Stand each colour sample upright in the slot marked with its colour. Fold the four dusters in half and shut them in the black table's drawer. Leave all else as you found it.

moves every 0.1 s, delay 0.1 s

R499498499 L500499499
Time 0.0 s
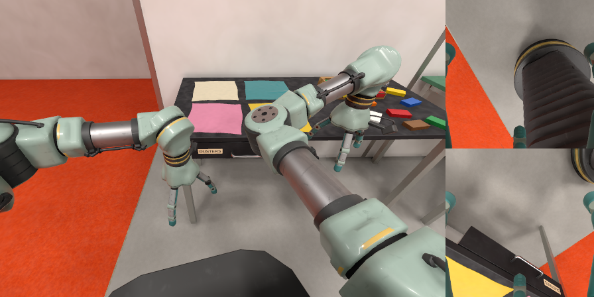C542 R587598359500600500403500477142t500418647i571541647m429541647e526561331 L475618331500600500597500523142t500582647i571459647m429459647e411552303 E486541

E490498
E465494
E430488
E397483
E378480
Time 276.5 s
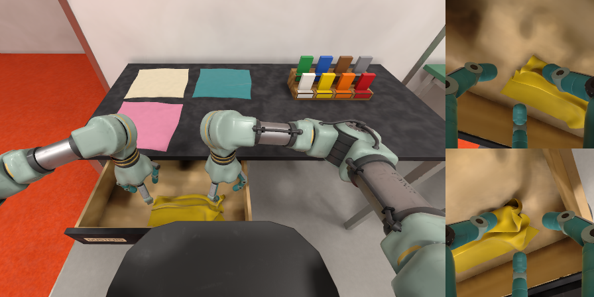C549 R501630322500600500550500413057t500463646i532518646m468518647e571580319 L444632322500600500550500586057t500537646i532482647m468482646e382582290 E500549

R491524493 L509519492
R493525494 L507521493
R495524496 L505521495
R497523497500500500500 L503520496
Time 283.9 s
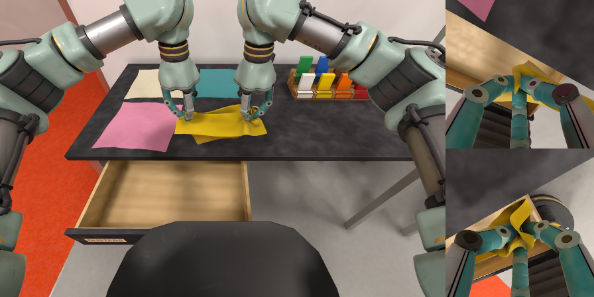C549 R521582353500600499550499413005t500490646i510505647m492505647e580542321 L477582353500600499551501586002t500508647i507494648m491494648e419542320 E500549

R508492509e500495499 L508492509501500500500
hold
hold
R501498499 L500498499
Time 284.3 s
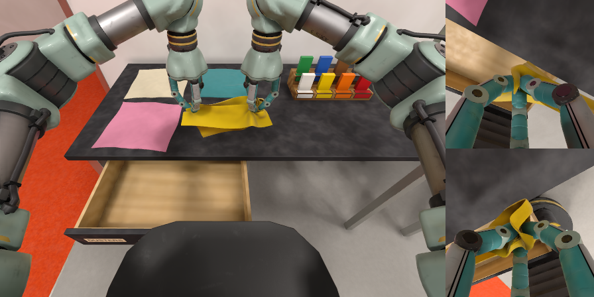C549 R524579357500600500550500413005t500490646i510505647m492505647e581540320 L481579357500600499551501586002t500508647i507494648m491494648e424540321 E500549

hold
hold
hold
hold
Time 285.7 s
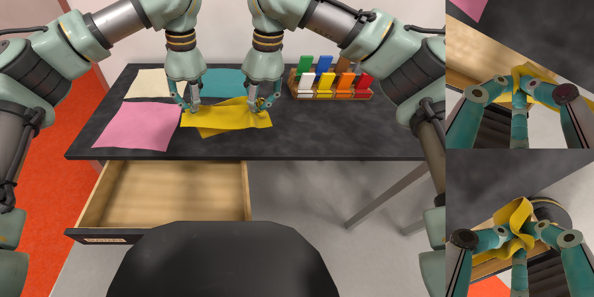C549 R524578354500600500550500413009t500486645i511506645m490505644e582538319 L481578354500600500551500586002t500508647i507494648m491494648e422539320 E500549

R500493477t500489501i513508501m487508502 L500493477
R500493477t500497500i504503500m496503501 L500493477500499500500
R500493477 L500493477
R500493478i499499500m501499500 L499493477
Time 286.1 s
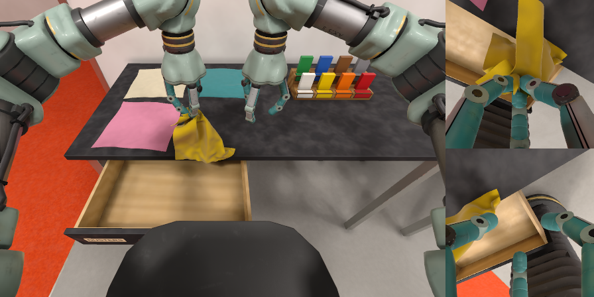C549 R524576347500600500550500413055t500464647i531518646m469518647e585536318 L481576347500600500551500586002t500508647i507494648m491494648e419536319 E500549

R500493479t500501500 L499494478
R500494480 L499494480
R500495483 L500494483
R500495486 L500495486
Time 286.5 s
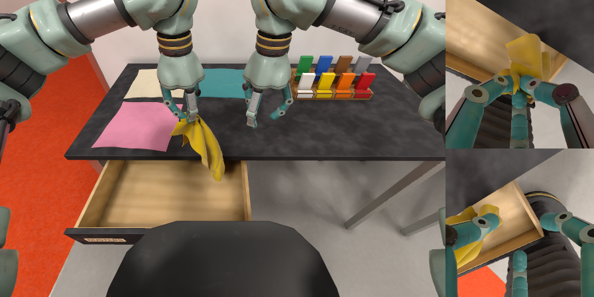C549 R524574340500600500550500413052t500466647i530517646m470517647e587533317 L480574341500600500550500587002t500508647i507494648m491494648e417533318 E500549

hold
L500498495
hold
hold
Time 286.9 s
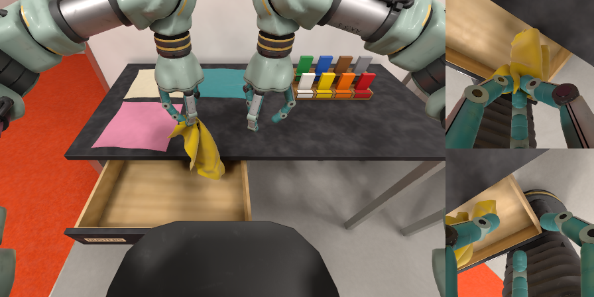C549 R524573337500600500550500413052t500466647i530517646m470517647e588531316 L480573337500600500550500587002t500508647i507494648m491494648e416532317 E500549

hold
R500499498
hold
R505498499
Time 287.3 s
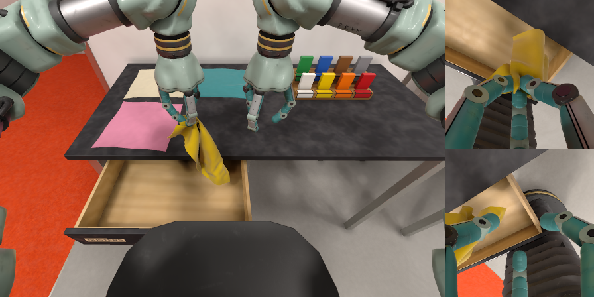C549 R524573337500600500550500413052t500466647i530517646m470517647e588531316 L480573337500600500550500587002t500508647i507494648m491494648e416532317 E500549

R511496500
R521495502
R529496504499500500500
R535498505
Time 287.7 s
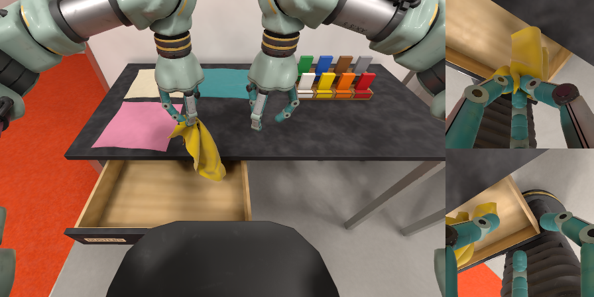C549 R527573337500600500549500413052t500466647i530517646m470517647e591531315 L480573337500600500550500587002t500508647i507494648m491494648e416532317 E500549

R537501505
R537505505
R535508506
R532509506
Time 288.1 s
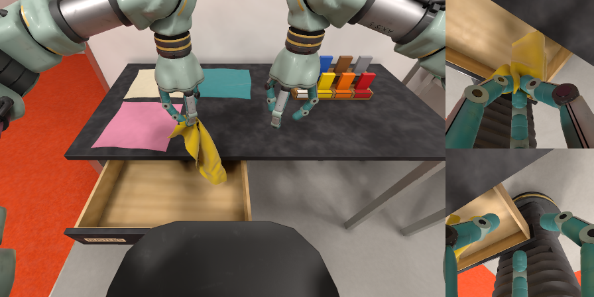C549 R538573339500600499550499413052t500466647i530517646m470517647e599533311 L480573337500600500550500587002t500508647i507494648m491494648e416532317 E500549

R528508505e519509490
R522506503e514505492
R517505502
R510502501
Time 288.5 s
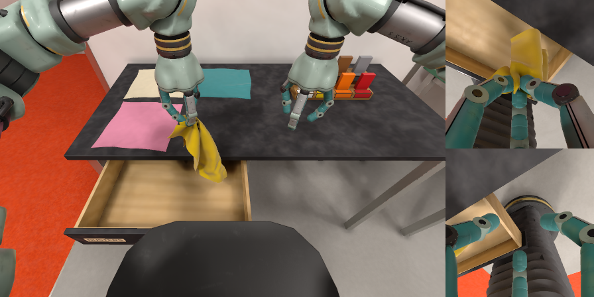C549 R548576341500600499549499413052t500466647i530517646m470517647e606536307 L480574337500600500550500587002t500508647i507494648m491494648e416532317 E500549

R505501500
hold
hold
hold
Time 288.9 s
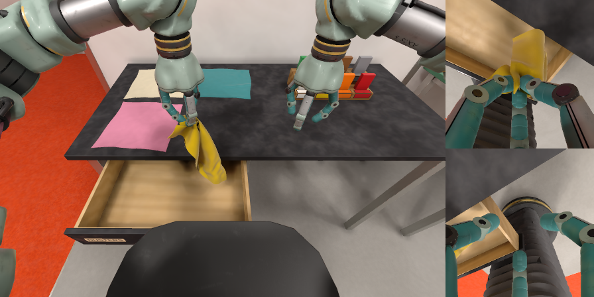C549 R550577342500600499550499413052t500466647i530517646m470517647e608537306 L480574337500600500550500587002t500508647i507494648m491494648e416532317 E500549

hold
hold
R499498499
hold
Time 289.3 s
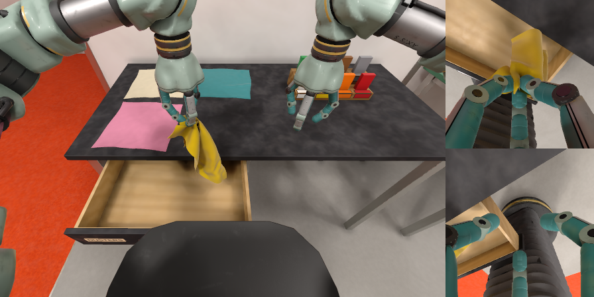C549 R550577342500600499550499413052t500466647i530517646m470517647e608537306 L480574337500600500550500587002t500508647i507494648m491494648e416532317 E500549

hold
hold
hold
hold
